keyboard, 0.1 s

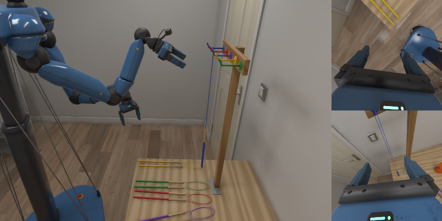R 88 293 1067, 87 50 -1, -8 12 -99, 94. L -202 713 1199, 16 99 -5, -85 12 -51, 94. Base. Camera 974, 1 47 88, 100 -2 0

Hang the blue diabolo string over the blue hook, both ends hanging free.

esc
